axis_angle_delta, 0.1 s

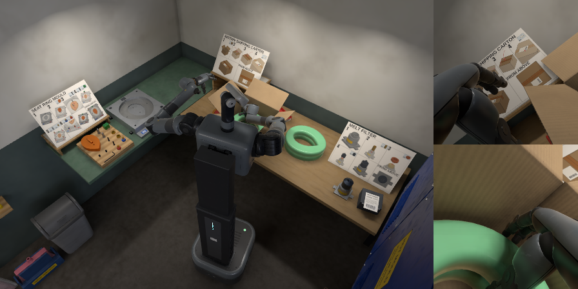R 684 115 86, 13 8 -99, 83 54 16, 77, tips 17 0 124, 28 94 125, 6 94 125, -17 93 121. L 608 363 347, 49 -18 -85, -80 29 -52, 96, tips 17 13 122, 29 -106 123, 6 -107 125, -18 -107 121. Base. Camera -936 -394 1694, 60 28 -75, 40 -92 -2

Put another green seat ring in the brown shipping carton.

right position: 0.0 0.0 4.4; gripper: 7.7; thumb: 0.0 0.0 0.0; index: 0.0 0.0 0.0; middle: 0.0 0.0 0.0; ring: 0.0 0.0 0.0
left position: 0.0 0.0 0.0; thumb: 0.0 0.0 0.0; middle: 0.0 0.0 0.0; ring: 0.0 0.0 0.0
base: 0.0 0.0 0.0
